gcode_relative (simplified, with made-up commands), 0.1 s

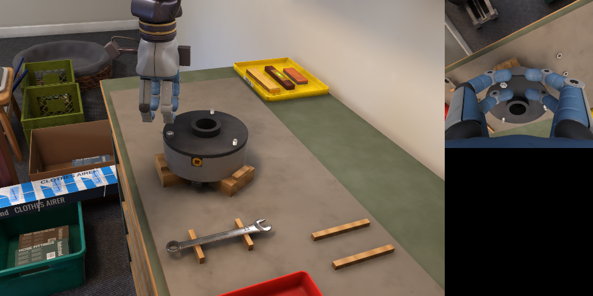R 748 246 124, 0 0 -100, 38 92 0, 19, tips 18 -18 130, 18 17 130, -18 18 130, -18 -18 130. Base. Camera 617 -377 483, 31 77 -56, 94 -35 4

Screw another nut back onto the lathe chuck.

G91 G1 X8.2 Y20.9 Z-3.1 A0.0 B0.0 C3.0 S19.5
